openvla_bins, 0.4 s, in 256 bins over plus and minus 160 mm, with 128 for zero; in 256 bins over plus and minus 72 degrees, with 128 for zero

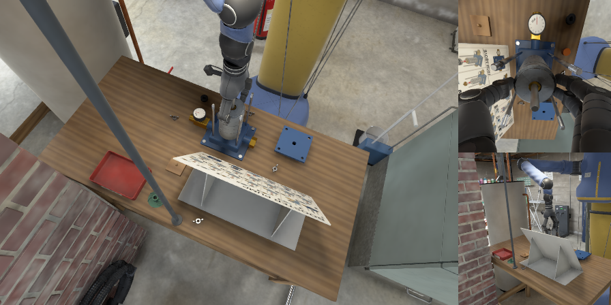R 11 -141 842, -2 42 91, 40 -83 39, 72, tips 0 -48 176, 15 46 175, -15 46 177. Base. Camera 900, 6 -41 -91

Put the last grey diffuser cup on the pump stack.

128 128 128 128 128 128 133 128 117 130 128 138 132 128 138 130 128 128 128
